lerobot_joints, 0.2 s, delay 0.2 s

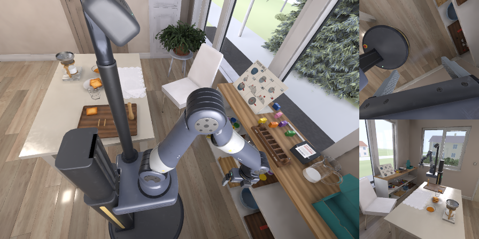R joints 14 26 101 0 52 -92, 433 -92 213, 1 0 -100, 98 -21 1, 104. Torso joints 518. Base. Camera 40 -291 942, 21 64 -74, 98 -19 11
{"j1.pos": 14.1, "j2.pos": 25.8, "j3.pos": 101.4, "j4.pos": 0.2, "j5.pos": 52.2, "j6.pos": -91.9, "grip.pos": 94, "t1.pos": 517.6, "forward.pos": 0.0, "left.pos": 0.0, "turn_left.pos": 0.0}

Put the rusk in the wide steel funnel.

{"j1.pos": 14.1, "j2.pos": 25.7, "j3.pos": 101.5, "j4.pos": 0.2, "j5.pos": 52.2, "j6.pos": -91.9, "grip.pos": 94, "t1.pos": 517.6, "forward.pos": -122.5, "left.pos": 11.0, "turn_left.pos": 1.6}
